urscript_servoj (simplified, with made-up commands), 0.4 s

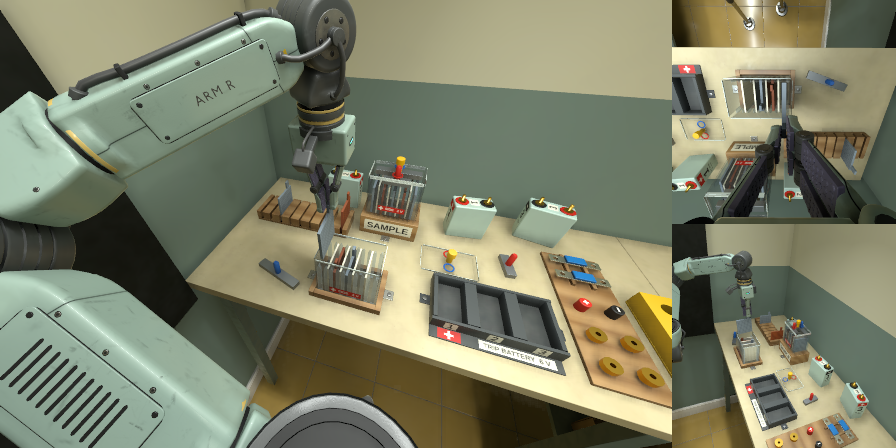R joints -68 116 58 112 -124 -101 -37, 606 -1 230, 10 -4 -99, 34 94 -1, 6. Torso joints 610. Base. Head -2 42. Camera 240 -3 497, 74 -3 -67, -3 -100 0
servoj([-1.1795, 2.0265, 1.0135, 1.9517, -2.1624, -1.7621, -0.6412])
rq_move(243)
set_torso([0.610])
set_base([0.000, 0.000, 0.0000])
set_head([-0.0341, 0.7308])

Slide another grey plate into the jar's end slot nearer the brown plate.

servoj([-1.1563, 2.0154, 1.0591, 1.9606, -2.1532, -1.7614, -0.6485])
rq_move(255)
set_base([0.000, 0.000, -0.0004])
